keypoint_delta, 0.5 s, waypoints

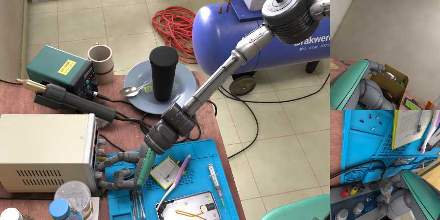R -120 795 393, -98 14 -12, 19 68 -71, 14, tips 13 26 124, 16 67 125, 6 43 70, -10 41 60, -21 40 55. L 314 646 -23, -94 19 30, 35 41 84, 96, tips 15 12 123, 21 -106 124, 4 -106 125, -13 -107 122, -28 -104 102. Camera 855, 2 80 59, 100 -3 0

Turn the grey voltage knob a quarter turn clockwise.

R527493510501502492500509517t502501501i499500500m500500504r500500505l501498503 L500500500
